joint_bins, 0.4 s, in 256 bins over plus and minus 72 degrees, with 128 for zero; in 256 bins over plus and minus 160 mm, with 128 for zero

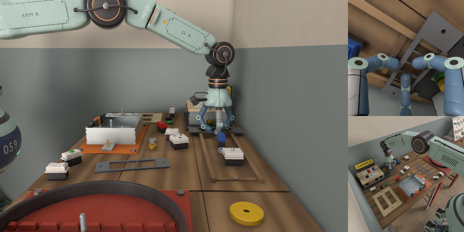R joints -8 67 42 -1 64 -77, 669 92 10, 0 0 -100, 9 100 0, 25, tips 0 -21 132, 19 10 132, -17 9 132. Torso joints 288. Base. Camera 464 -718 271, 8 97 -24, 100 -8 0

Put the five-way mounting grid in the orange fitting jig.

128 123 133 128 127 130 18 128 128 128 128 128 129 128 128 128 128 128 128 128
